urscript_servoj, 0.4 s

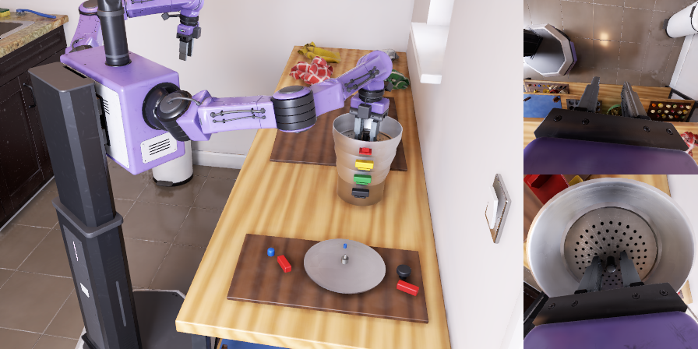R joints 122 65 58 79 67 110 -41, 534 -470 190, 0 0 -100, 26 -97 0, 34. L joints 118 57 70 90 -34 -129 16, 519 363 232, -8 15 -98, 87 50 1, 40. Torso joints 734. Base. Camera -587 -1227 871, 59 62 -52, 73 -69 0
servoj([2.1284, 1.1413, 1.0107, 1.3791, 1.1770, 1.9155, -0.7081]) # right
rq_move(163) # right
servoj([2.0657, 0.9975, 1.2186, 1.5632, -0.5988, -2.2456, 0.2708]) # left
rq_move(146) # left
set_torso([0.734])
set_base([0.000, 0.000, 0.0000])

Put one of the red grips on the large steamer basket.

servoj([2.1698, 1.1267, 1.0042, 1.3614, 1.1660, 1.9690, -0.7413]) # right
servoj([2.0659, 0.9983, 1.2186, 1.5638, -0.5989, -2.2457, 0.2707]) # left
set_base([0.000, 0.000, -0.0001])
